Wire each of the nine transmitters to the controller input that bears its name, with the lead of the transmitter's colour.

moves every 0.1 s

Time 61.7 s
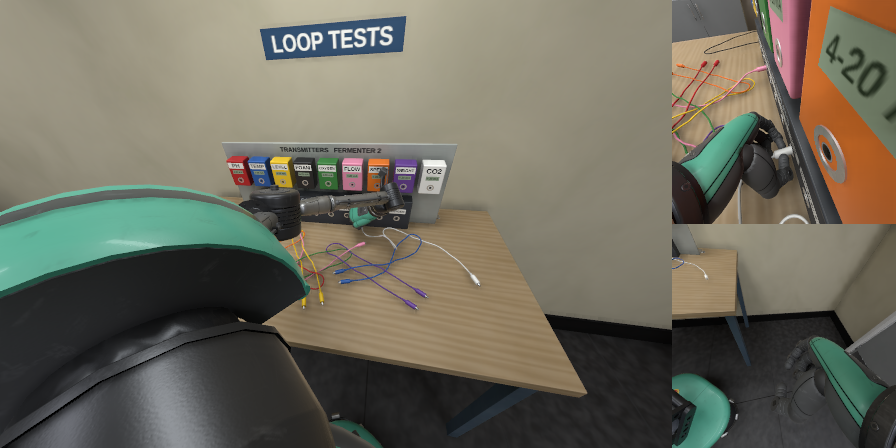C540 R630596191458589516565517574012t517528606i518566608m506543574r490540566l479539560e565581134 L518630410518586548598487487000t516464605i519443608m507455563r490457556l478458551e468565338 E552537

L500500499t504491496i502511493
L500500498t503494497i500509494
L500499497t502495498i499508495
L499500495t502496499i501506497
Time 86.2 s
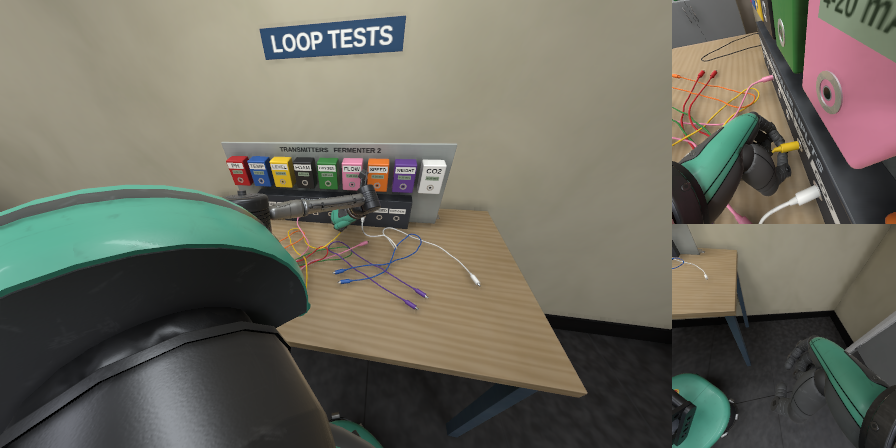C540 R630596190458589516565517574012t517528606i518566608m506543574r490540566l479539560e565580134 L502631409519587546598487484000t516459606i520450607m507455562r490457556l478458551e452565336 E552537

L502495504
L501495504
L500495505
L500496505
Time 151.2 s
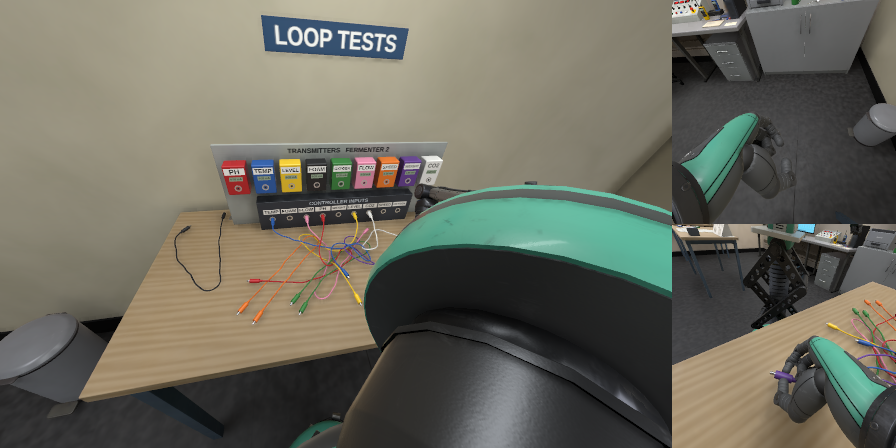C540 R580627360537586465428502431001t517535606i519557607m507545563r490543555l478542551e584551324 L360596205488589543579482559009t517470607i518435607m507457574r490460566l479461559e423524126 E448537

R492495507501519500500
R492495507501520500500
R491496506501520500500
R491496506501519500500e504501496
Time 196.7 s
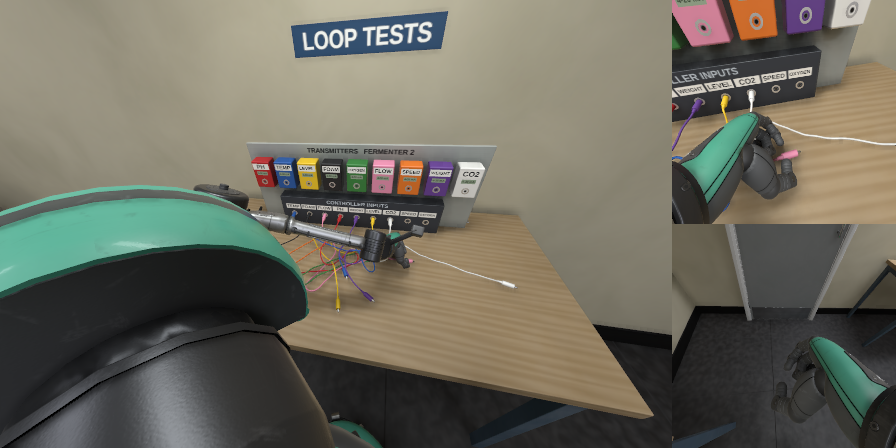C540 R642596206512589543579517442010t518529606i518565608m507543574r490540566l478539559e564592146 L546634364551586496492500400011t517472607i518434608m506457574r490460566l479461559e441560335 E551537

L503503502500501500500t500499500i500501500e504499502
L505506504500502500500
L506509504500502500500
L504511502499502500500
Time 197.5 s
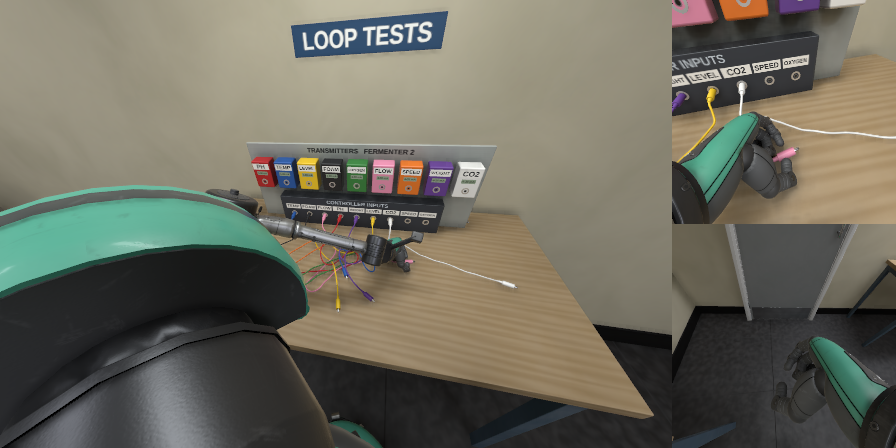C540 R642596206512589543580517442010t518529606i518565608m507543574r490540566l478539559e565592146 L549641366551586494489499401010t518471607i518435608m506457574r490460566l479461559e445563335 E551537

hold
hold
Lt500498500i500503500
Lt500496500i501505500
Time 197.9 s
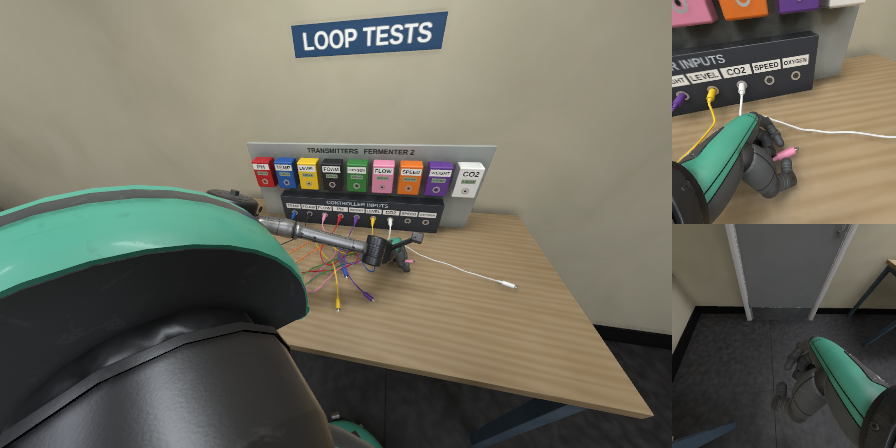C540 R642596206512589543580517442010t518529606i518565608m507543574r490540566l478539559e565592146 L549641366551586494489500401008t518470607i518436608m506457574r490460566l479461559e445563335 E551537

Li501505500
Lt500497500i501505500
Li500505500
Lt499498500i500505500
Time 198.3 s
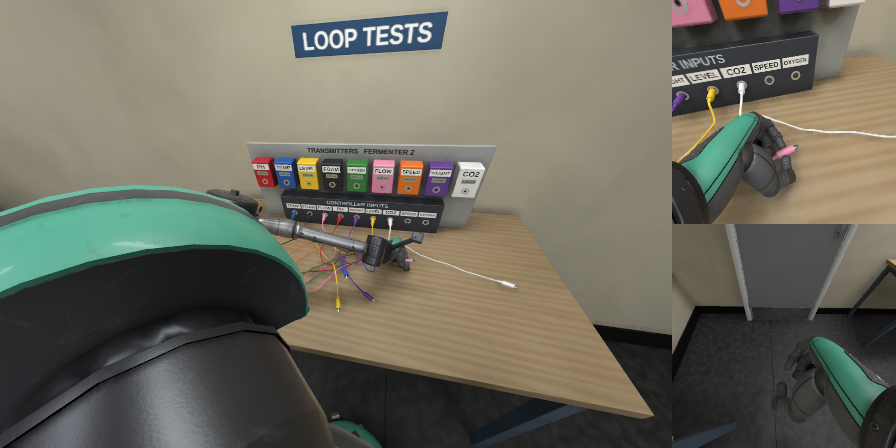C540 R642596206512589543579517442010t518529606i518565608m507543574r490540566l478539559e565592146 L549641366551586494489500401003t518467607i519442608m506457574r490460566l479461559e445563335 E551537

Lt500498498i500504498
Lt501490495i502510494m500500497r500500498l500500498
L500502500500500500500t502483491i504516490r500500497
Lt502483490i504517489m500500497r500500497l501500497
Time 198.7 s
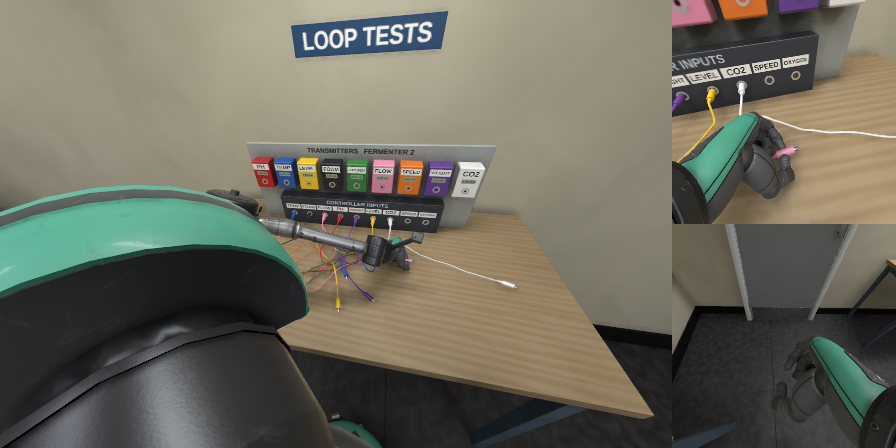C540 R642596206512589543579517442010t518529606i518565608m507543574r490540566l478539559e565592146 L548641366551586494489500401000t518465606i519444608m506457571r490460564l479461558e445563335 E551537

Lt502483491m500500497r500500497
Lm500500497r500500497l501499498
Lm500500497r500500497l500500498
Li504517489m500500497r500500497l500500498
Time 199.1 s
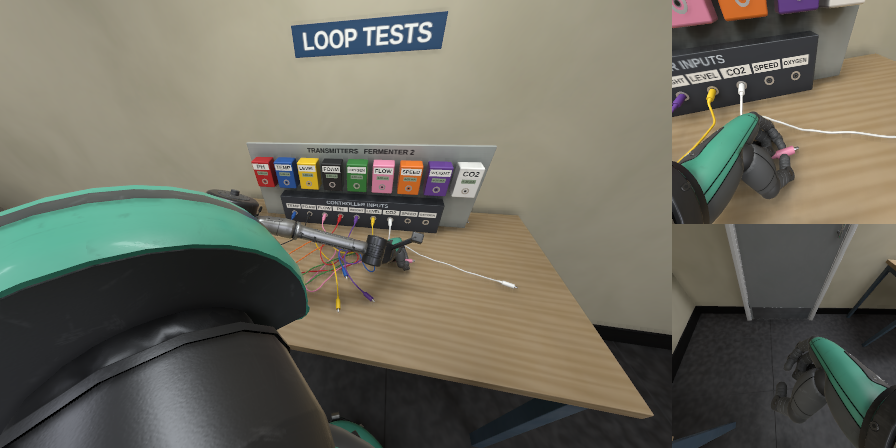C540 R642596206512589543580517442010t518529606i518565608m507543574r490540566l478539559e565592146 L549641366551586494489500401000t518465606i519444608m507457567r491460560l479460555e445564335 E551537

hold
L500500499m500500497r500499497l500499498
L501491501500499500500
L503479504500498499500
L504463508499494498500i504516490m500499498r499499498l500499498
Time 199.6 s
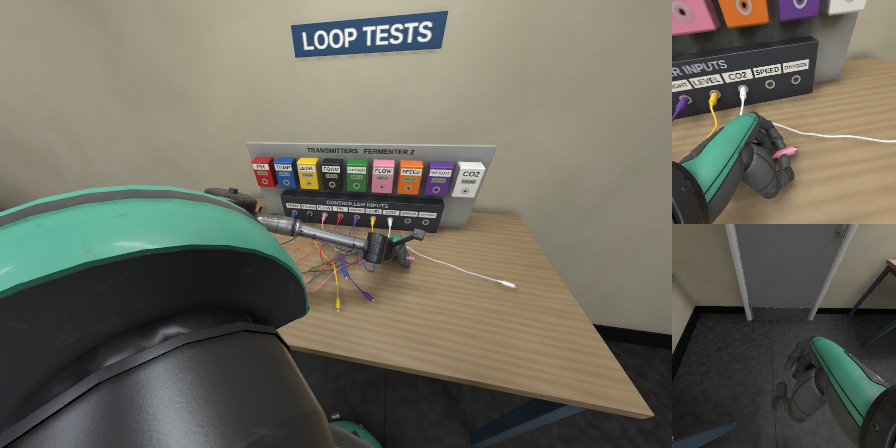C540 R642596206512589543579517442010t518529606i518565608m507543574r490540566l478539559e564592146 L549637367551586495490500401000t517465606i518444608m507457565r491459558l479459553e444562335 E551537

L504454510497491497500t501489494i502512493
L501451510495487497500t501491496i502510495m500499498
L498454509493484497500t501489495i501512493m500499499r500498499
L496461508493483497500t503487493i499513492
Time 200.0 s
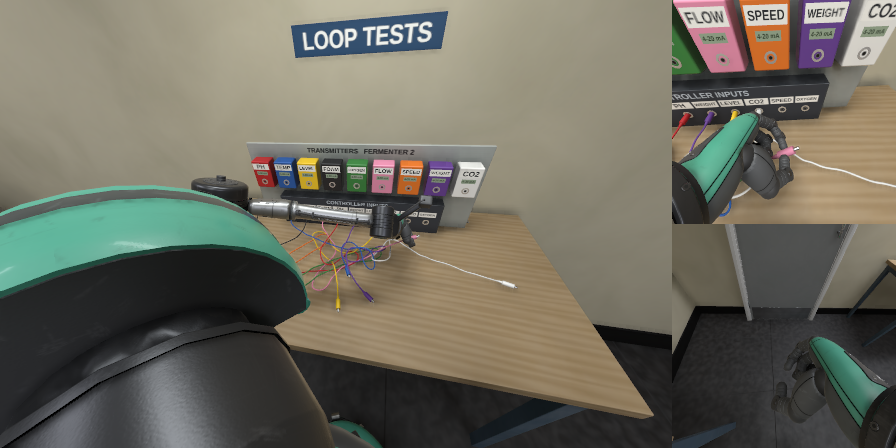C540 R642596206512589543580517442010t518529606i518565608m507543574r490540566l478539559e565592146 L550620370555584498505495400000t516465606i521444609m507455562r490459556l478458551e443556337 E551537

L495468506493483496500t503485492i501514491e500489503
L493474504492482497500t503484490i502516489
L491476504492482497500t503482489i503517488
L491480503492483497500
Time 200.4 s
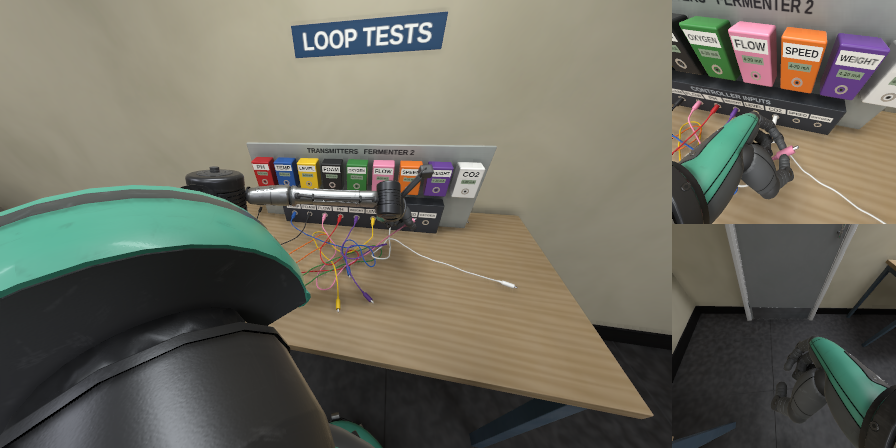C540 R642596206512589543580517442010t518529606i518565608m507543574r490540566l478539559e564592146 L547607373559581504529484406000t517465606i519444609m507455562r490457556l478458551e443553338 E551537

L490482503493483498500
L490484502493483498500
L490485502493483498500
L489487502493483498500
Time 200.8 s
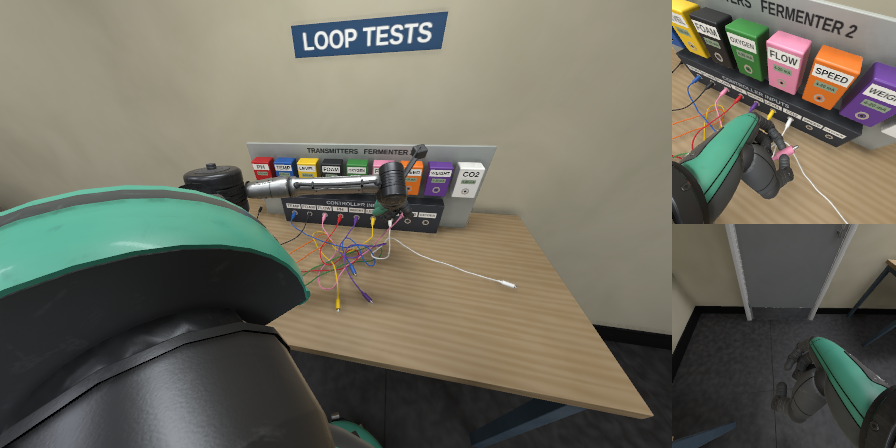C540 R642596206512589543579517442010t518529606i518565608m507543574r490540566l478539559e564592146 L543600375560579511551473418000t517465606i519444609m507455562r490457556l478458551e443552338 E551537

L488487502493482499500
L487489501493482499500
L487490501494482499500
L487492501494482499500
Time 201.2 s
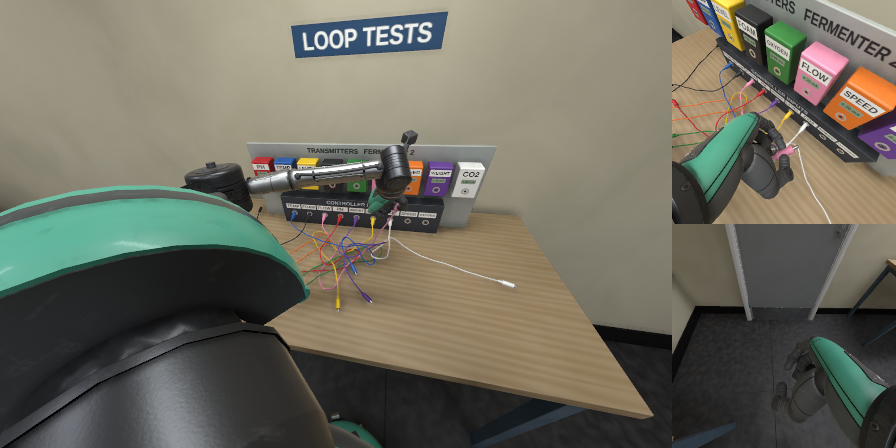C540 R642596206512589543579517442010t518529606i518565608m507543574r490540566l478539559e564592146 L537595376557579520571464439000t517465606i519444609m507455562r490457556l478458551e444551338 E551537

L487492502493482499500
L487494503493482500500
L486495505494482501500
L487499508495482501500
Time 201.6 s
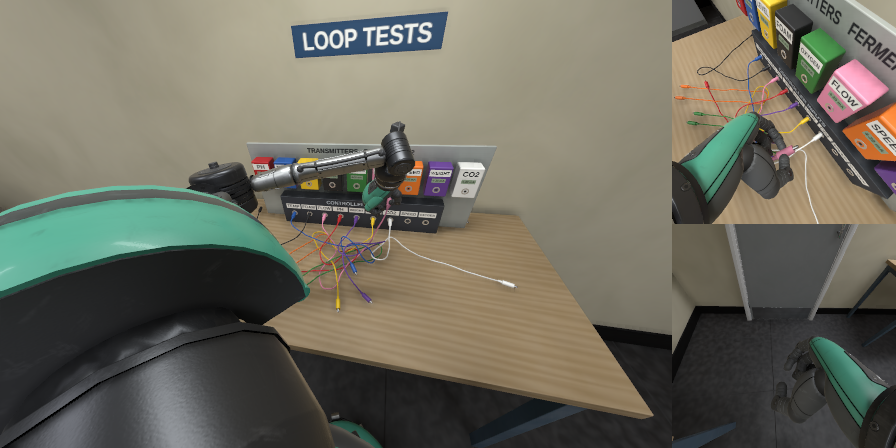C540 R642596206512589543579517442010t518529606i518565608m507543574r490540566l478539559e564592146 L531592377552581527584459464000t517465606i519444609m507455562r490457556l478458551e446552339 E551537

L489503511495484501500e506499502
L493506513496489500500
L496507514498494500500
L498505509
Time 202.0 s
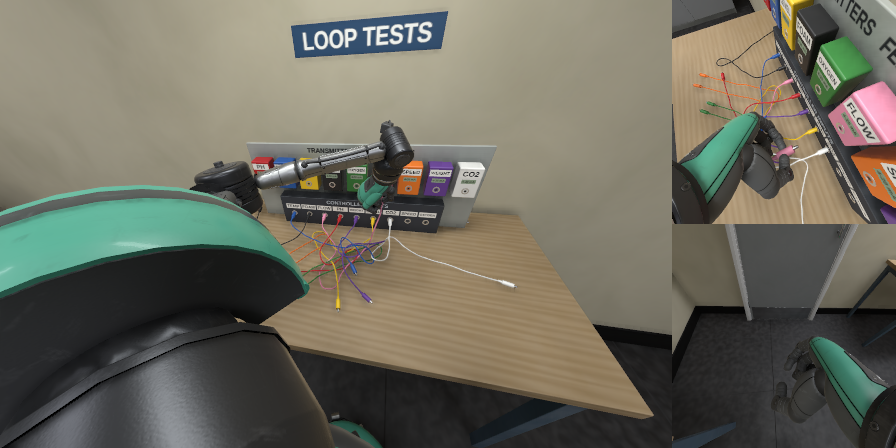C540 R642596206512589543579517442010t518529606i518565608m507543574r490540566l478539559e564592146 L528594383547583531588458481000t517465606i519444609m507455562r490457556l478458551e448552340 E551537

L499501504500499501500
hold
hold
hold
hold
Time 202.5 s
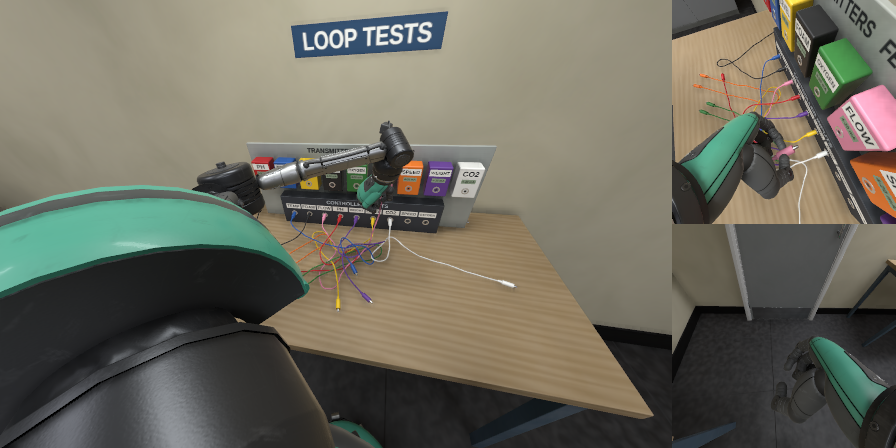C540 R642596206512589543579517442010t518529606i518565608m507543574r490540566l478539559e564592146 L527595384545583532589458482000t517465606i519444609m507455562r490457556l478458551e449552340 E551537

L502502509
L504504519
L506505527
L506505529
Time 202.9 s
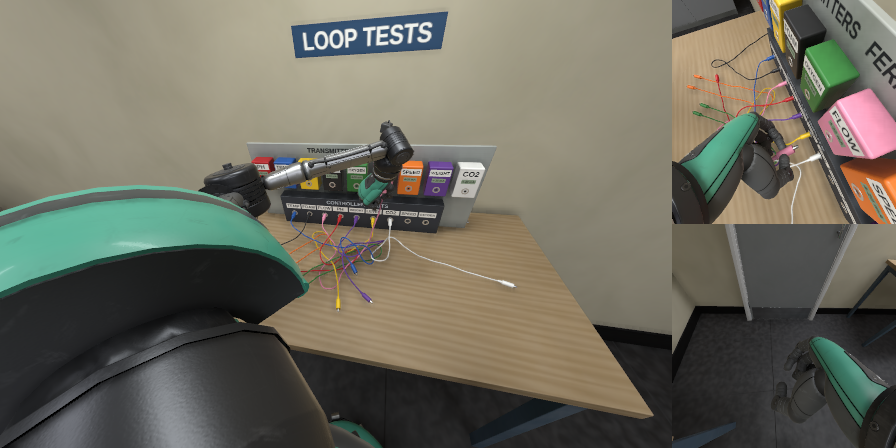C540 R642596206512589543579517442010t518529606i518565608m507543574r490540566l478539559e565592146 L529596391545583531589458482000t517465606i519444609m507455562r490457556l478458551e453553340 E551537

L505505525
L503503517
L501501508
hold
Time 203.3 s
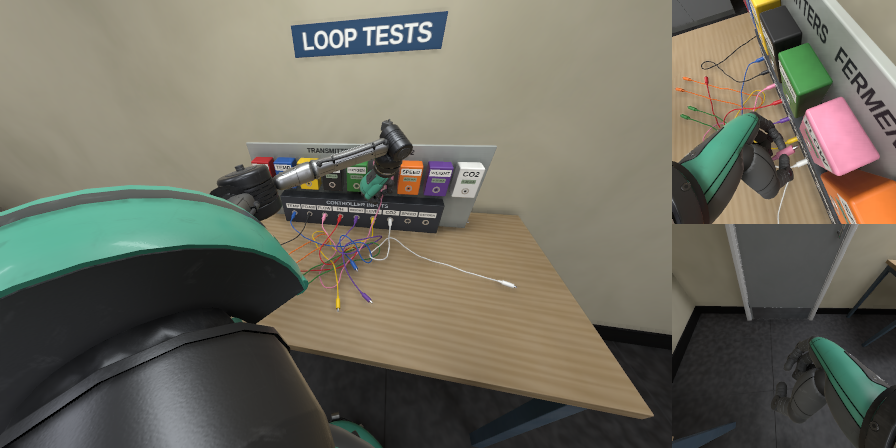C540 R642596206512589543579517442010t518529606i518565608m507543574r490540566l478539559e564592146 L530598398545583531589458481000t517465606i519444609m507455562r490457556l478458551e457554341 E551537

hold
hold
L501500502500501500500
L502500505500502499500
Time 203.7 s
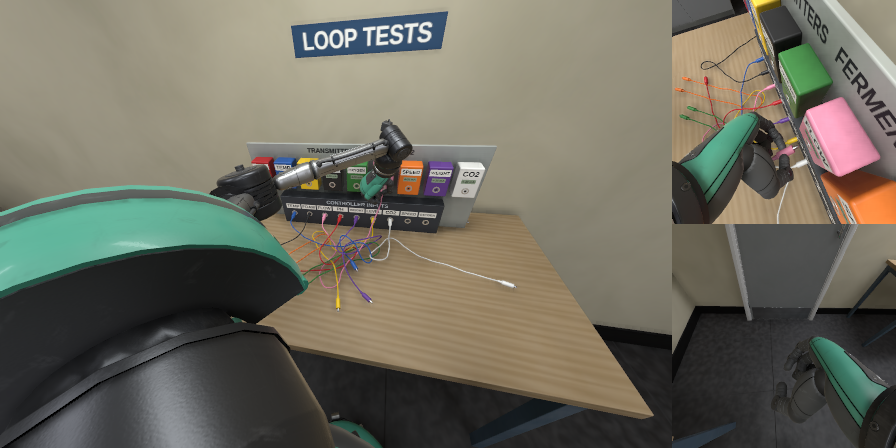C540 R642596206512589543579517442010t518529606i518565608m507543574r490540566l478539559e564592146 L530598399546583531589458481000t517465606i519444609m507455562r490457556l478458551e457554341 E551537

L502500506500502499500
L502500506
L502500505500501500500
L501499505
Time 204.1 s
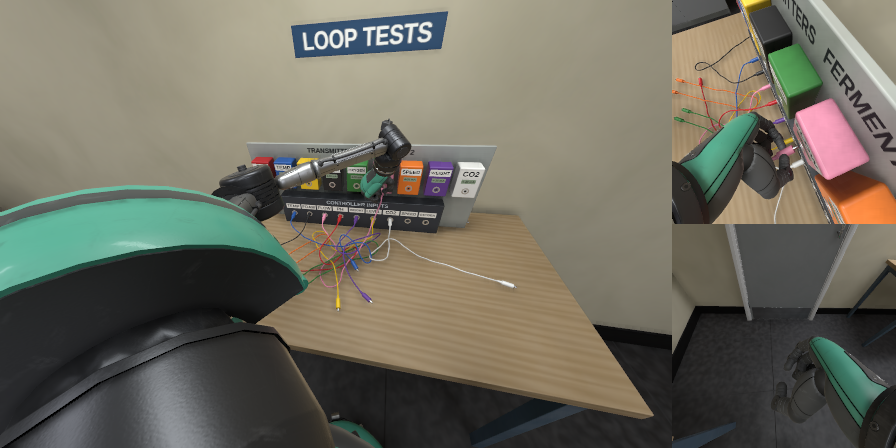C540 R642596206512589543579517442010t518529606i518565608m507543574r490540566l478539559e565592146 L531598401547583530588458479000t517465606i519444609m507455562r490457556l478458551e458554341 E551537

L501499505
L501499505
L501499504
hold
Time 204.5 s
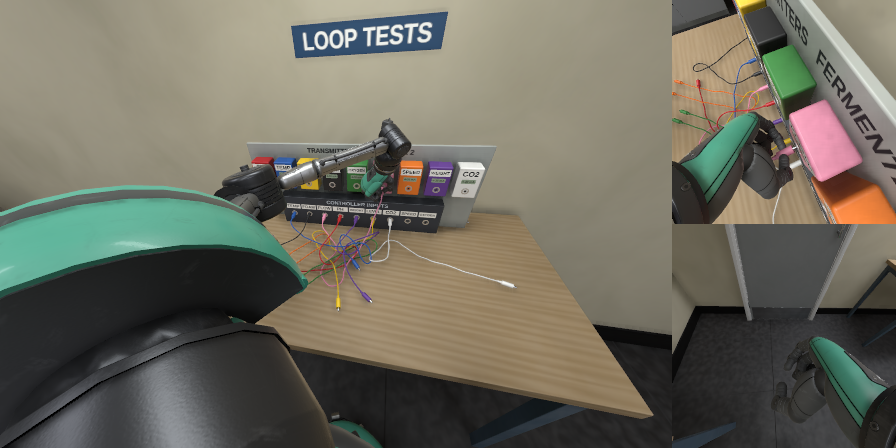C540 R642596206512589543579517442010t518529606i518565608m507543574r490540566l478539559e565592147 L532598403547583530588458479000t516464606i519444609m507455562r490457556l478458551e459555341 E551537

L500499502
hold
hold
hold
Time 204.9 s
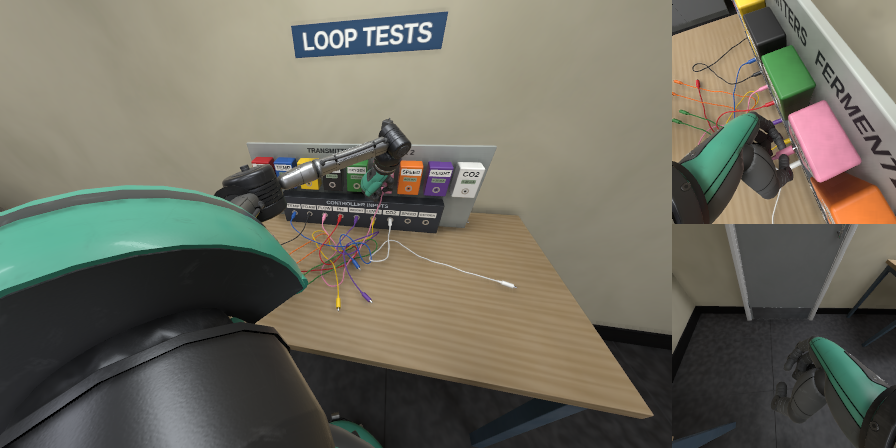C540 R642596206512589543579517442010t518529606i518565608m507543574r490540566l478539559e565592146 L532598403547583530588458479000t516465606i519444609m507455562r490457556l478458551e459555341 E551537

L500498502501499500500
L500496503503499500500
L501496505503499499500t505483490
L502496505502499499500
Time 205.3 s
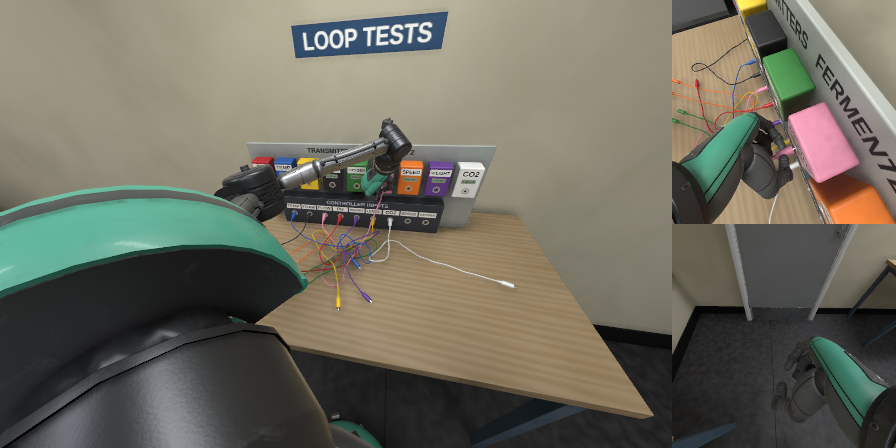C540 R642596206512589543579517442010t518529606i518565608m507543574r490540566l478539559e565592146 L532598403547582532588458479000t516465606i518444609m507455562r490457556l478458551e459555341 E551537

L502495506
L503496507
L503497506
L503496506
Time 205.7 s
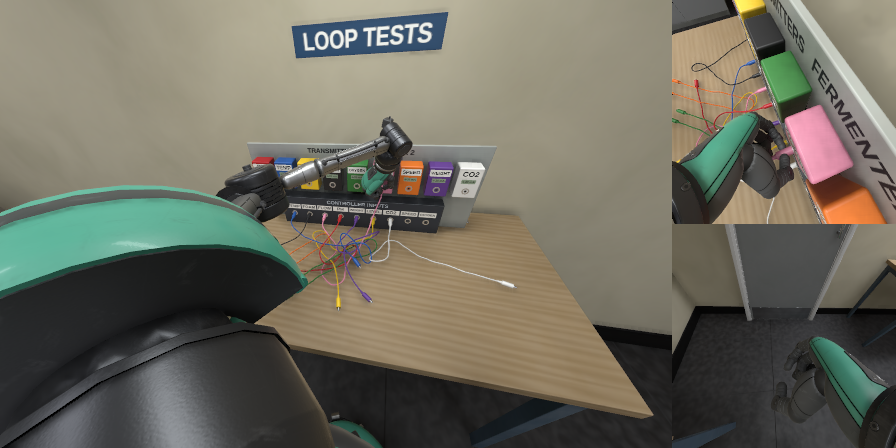C540 R642596206512589543580517442010t518529606i518565608m507543574r490540566l478539559e565592147 L532597405547582533588458479000t517464606i518443609m507455562r490457556l478458551e461555341 E551537

hold
L503497506
hold
hold
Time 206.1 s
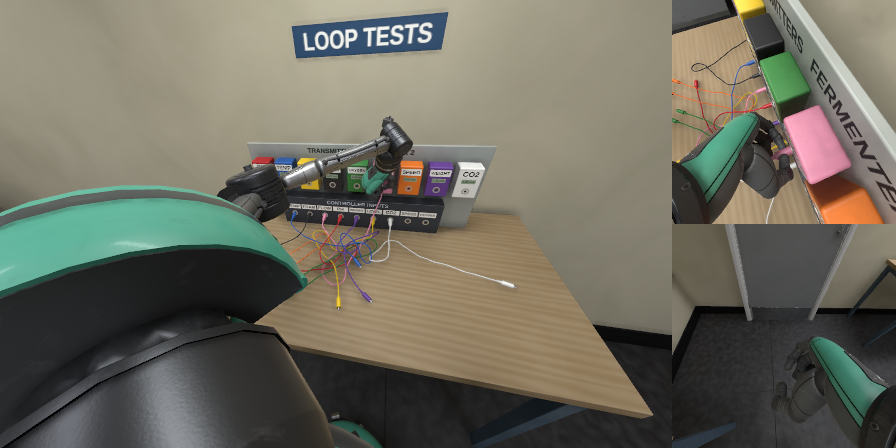C540 R642596206512589543580517442010t518529606i518565608m507543574r490540566l478539559e565592147 L532597405547582533588458479000t517464606i518443609m507455562r490457556l478458551e461555341 E551537

hold
hold
hold
L500498502
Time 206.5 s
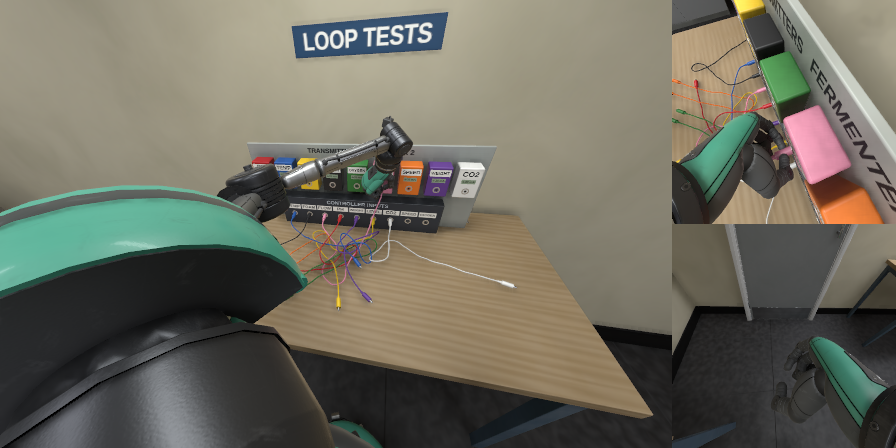C540 R642596206512589543580517442010t518529606i518565608m507543574r490540566l478539559e565592147 L532597405547582533588458479000t517464606i518443609m507455562r490457556l478458551e461555341 E551537

L498499499t503488493i503516489
L498500497t503490495i503513492
L499499496t502492496i502511493
L499498495t501494497i501509494
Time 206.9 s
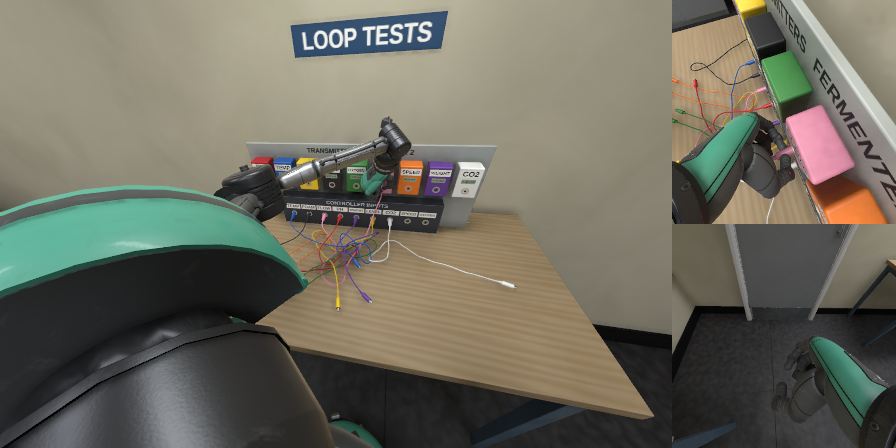C540 R642596206512589543580517442010t518529606i518565608m507543574r490540566l478539559e564592146 L532597404547582534588458479001t518465607i518444609m507455562r490457556l478458551e459555340 E551537

L499499494t501494497i502508495
L499499495t500495497i502507495
Lt499495497i501506496
Lt499496497m500500501
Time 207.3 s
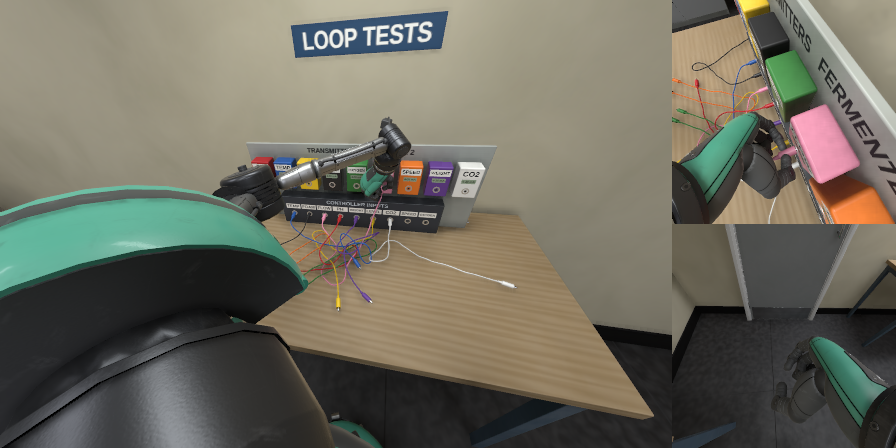C540 R642596206512589543579517442010t518529606i518565608m507543574r490540566l478539559e564592146 L531597403547582534588458479002t519466607i519444609m507455562r490457556l478458551e458555341 E551537

Lt499496498r500500501
L500499498i501505497m500501502l500500501
Lr500500501
Lt499496498r500500501
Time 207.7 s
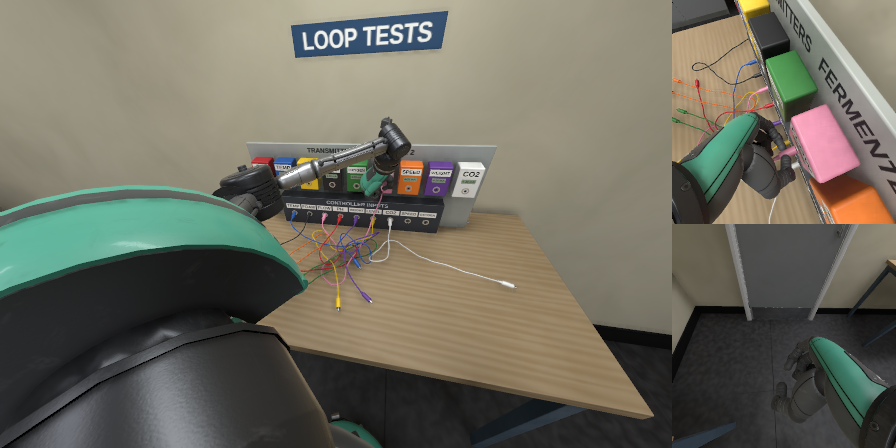C540 R642596206512589543579517442010t518529606i518565608m507543574r490540566l478539559e564592146 L531597403547582534588458479001t518466607i518444609m507456564r490457557l478458552e458555340 E551537

Lt500498499i501502499
Lt501500500i500501500m500499499r500500499l500500499
Lt500501500i500499500r500500499
Lt500502500i499498500
